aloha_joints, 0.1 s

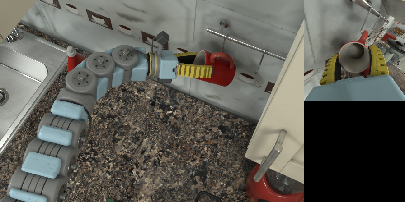R joints 14 27 -14 0 -85 -23 -121, 951 -164 1254, 54 -82 -21, -61 -55 57, 74. Torso joints 435. Base. Camera 417 -336 2144, 37 25 -89, 47 -88 -5
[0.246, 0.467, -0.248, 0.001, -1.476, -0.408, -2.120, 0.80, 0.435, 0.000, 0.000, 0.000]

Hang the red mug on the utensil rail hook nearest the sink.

[0.244, 0.467, -0.246, 0.001, -1.477, -0.408, -2.118, 0.95, 0.435, 0.000, 0.000, 0.000]
